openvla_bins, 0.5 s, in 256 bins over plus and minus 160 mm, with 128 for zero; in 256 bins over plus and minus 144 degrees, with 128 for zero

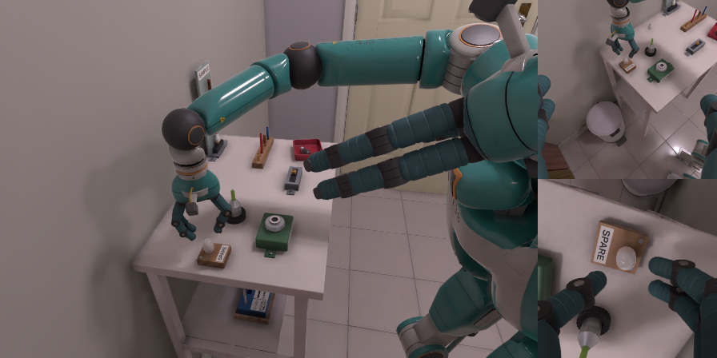R -136 105 721, 4 81 59, -99 11 -9, 37, tips 0 -27 146, 12 26 147, -12 27 146. L 104 -25 303, -50 16 85, 80 -29 53, 126, tips 0 75 145, 12 -74 147, -12 -74 147. Base. Camera 584, -4 -81 -58

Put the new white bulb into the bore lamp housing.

131 144 137 128 128 128 62 128 130 128 128 128 128 128 128 128 128 128 128 128 128 128 255 128 128 128 128 128 128 128 128 128 128 128 128
